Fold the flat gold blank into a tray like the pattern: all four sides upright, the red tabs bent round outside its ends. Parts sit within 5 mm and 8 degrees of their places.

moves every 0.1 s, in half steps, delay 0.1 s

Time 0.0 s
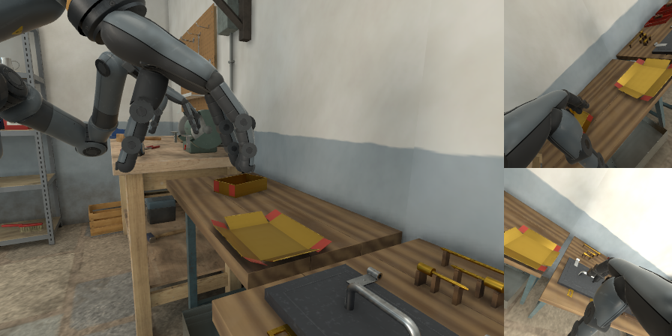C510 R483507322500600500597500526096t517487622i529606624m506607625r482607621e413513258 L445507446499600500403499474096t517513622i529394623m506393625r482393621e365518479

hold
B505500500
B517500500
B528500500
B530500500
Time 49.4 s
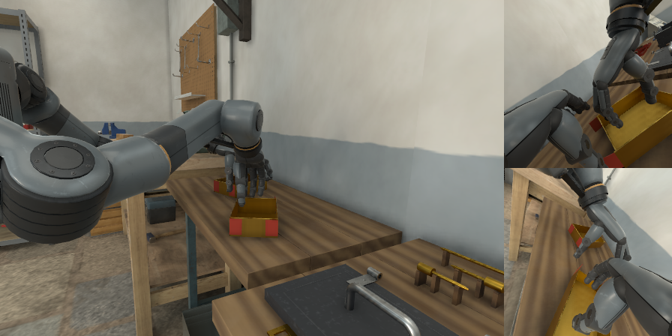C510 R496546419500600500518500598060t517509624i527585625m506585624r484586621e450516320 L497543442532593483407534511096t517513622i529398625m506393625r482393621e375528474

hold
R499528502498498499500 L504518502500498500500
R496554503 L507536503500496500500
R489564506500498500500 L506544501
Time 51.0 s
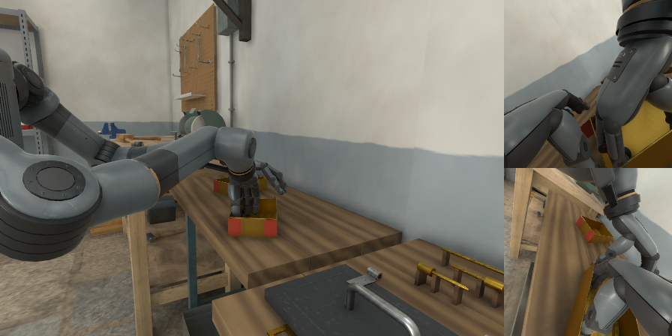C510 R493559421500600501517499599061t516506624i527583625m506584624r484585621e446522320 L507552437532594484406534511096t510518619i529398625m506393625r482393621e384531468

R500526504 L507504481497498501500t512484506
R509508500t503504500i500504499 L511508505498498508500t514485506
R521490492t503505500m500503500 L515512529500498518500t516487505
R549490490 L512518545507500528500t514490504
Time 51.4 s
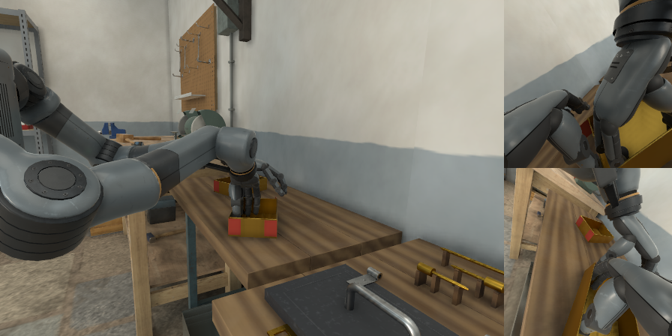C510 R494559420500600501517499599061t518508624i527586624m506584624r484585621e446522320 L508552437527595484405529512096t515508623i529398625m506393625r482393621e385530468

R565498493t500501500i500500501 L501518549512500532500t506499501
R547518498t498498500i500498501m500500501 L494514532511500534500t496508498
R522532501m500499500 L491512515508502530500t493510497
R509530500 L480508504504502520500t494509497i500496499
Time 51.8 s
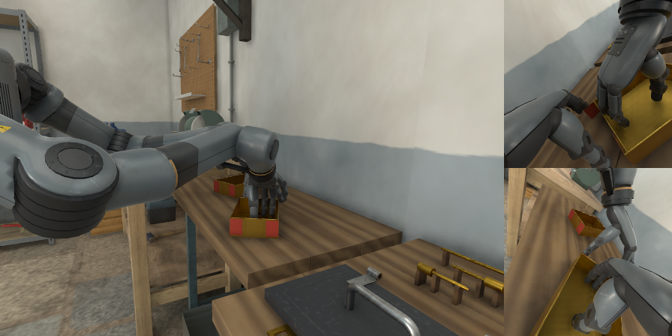C510 R505559419500600501516499599060t519509624i527586625m506585625r484585621e449517325 L508556445505599490401506514095t522506624i529397624m506393625r482393621e393522470

R510532498 L471512504t497505498i500498499
R510532498497500501500t497499500 L469514505e470504521
R507530499m500503500 L471510502i499507503
Rt494500500 L476508495i499511505
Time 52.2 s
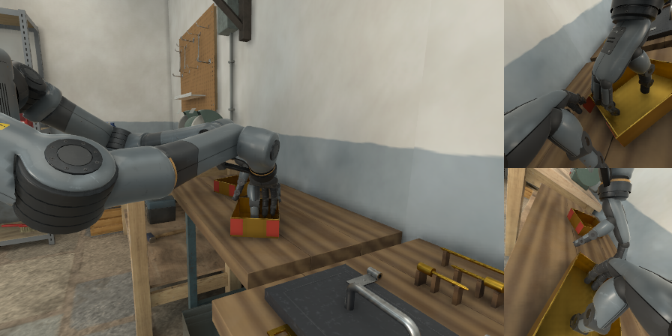C510 R505559420500600501516499599060t520508623i527585625m506583624r484585621e449516326 L502556445499600492401501514096t517513622i530384619m506393625r482393621e392521472

R504530497m500504500 L481508489i499514506
R502530496t495501500 L484508482i498516507
Rt494501500m500505500 L491508476i499514505
R500530500 L498508475i499511504
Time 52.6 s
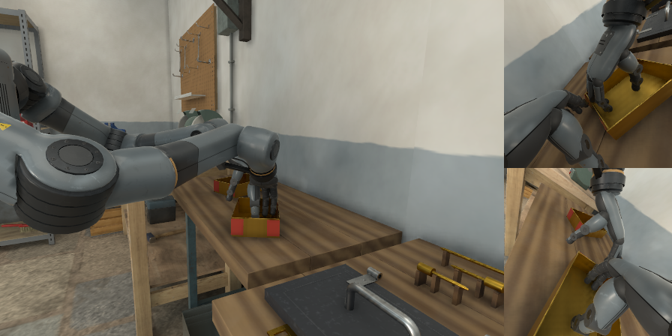C510 R505559420501600501517499599060t519507623i527585625m506583624r484585621e449517326 L497556444499600492401500513096t517512622i529393623m506393625r482393621e389522473

R499530502t494502500m500506500 L505508476
R500530504t496502500 L505506476i500502501
R499530506m500507500 L504506473i500499500
R500530504m500508500 L504506473i500497499
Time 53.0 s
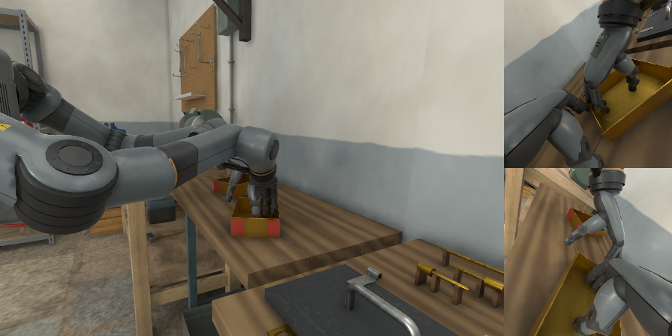C510 R505559420501600501517499599060t514507623i527584625m506582624r484585621e449517326 L497556442499600493401500511096t517513622i528402626m506393625r482393621e389522473

Rt500503500i500501499 Li500495499
Rm500509500 L504506473i501494498
Rt501504501 Li501492497
Rt502504501i500501500m500510500 Li501491497
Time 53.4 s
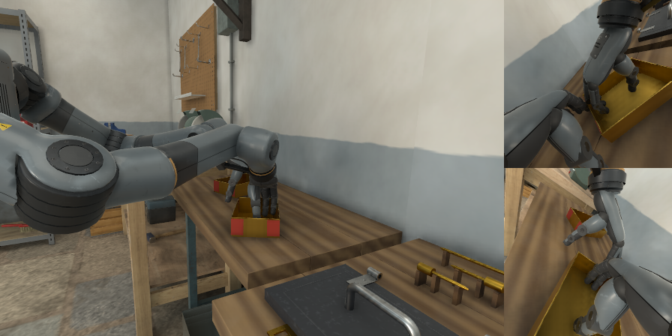C510 R505559420501600501517499599061t514507623i527585624m506583624r484585621e449517326 L497556442499600493400500510096t517513622i528401625m506393625r482393621e389523472

Rt502505501i500500501 Li501490497
Rt503505501m500511500 Li501489496
Li501488496
Rt504505501m500511500 Li501487495
Rt504504501i500501500m500513500r500501500 L507504477i501486494
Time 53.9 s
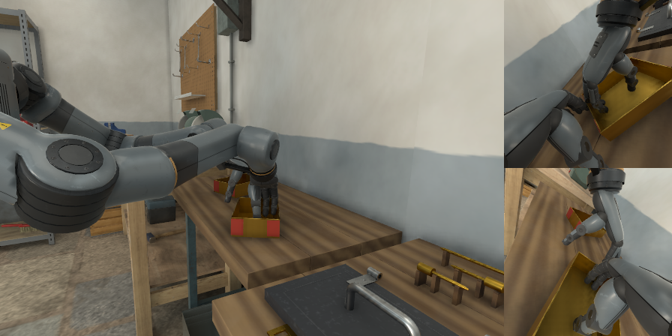C510 R506559420501600501517499598061t515507624i527585625m506583625r484585621e449516326 L497556442499600493400500510096t517513622i528400625m506393625r482393621e389523472

R494522499t504502500i500503500m500515499r500503500 L507504494i502485494
R489510490t504503500i500502500 L509504519
R483486485t504499500i500503500m500514499r500503500 L510490536i502485493
R478458481t504497500i500501500m500507499r500501500 L511468538i500496498
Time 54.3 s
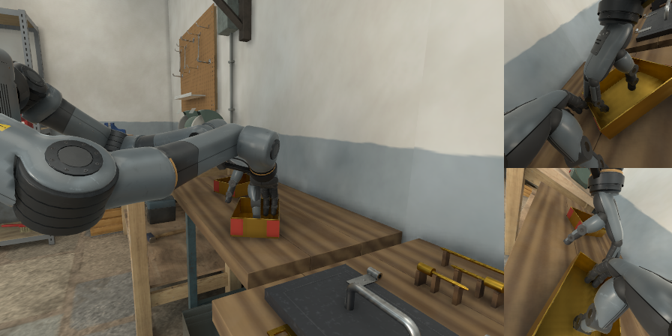C510 R505559419500600500517500599064t516510624i527588625m506593624r484588621e449517325 L498557443499600492401500513096t517513622i529391622m506393625r482393621e389522473

R475438477500502500500t500490500i501506500m500500501r499506500e506492459 L504454529501506498500i499506502
R473438472500508500500t498486500i501511500m500501501r499511500 L497450521501508498500i499507503
R476442467500512500500t498482499i501514500m500506501r499512500 L497450516503510499500
R477444465500512500500t499486497i501510499m500508500r499513500 L497454516503510499500
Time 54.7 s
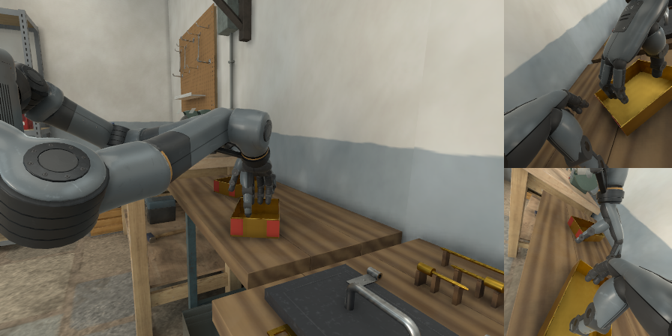C510 R500549414500600500519500598079t518501624i528594625m506599624r483593621e450517317 L499549449499600492401500517096t517513622i529394623m506393625r482393621e389518476

R475450451499516502500t499491498i501507499r499509500 L488456516503514499500
R471456431499522502500 L474458519503518499500
R469462415500526500500t500498500 L466458521504520500500
R467462410502526501500 L461462522504522500500
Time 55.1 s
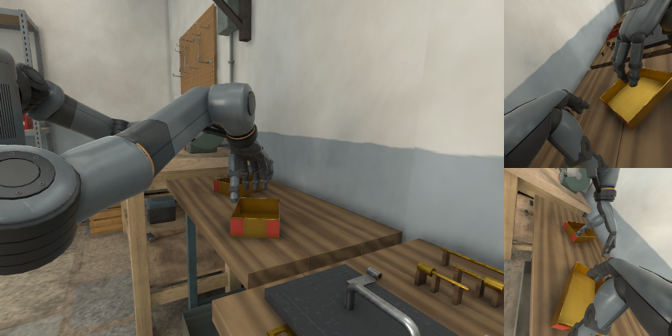C510 R495538403500600500531500595096t517487622i529606624m506607624r482607621e448518305 L496539453499600494404501527096t517513622i529395624m506393625r482393621e388513479

R467466410499526502500 L461464522505522498500
R468468412499526502500 L462468524505520498500
R471472420499526502500 L466472521504520500500
R475478431499526502500 L469476519503522499500
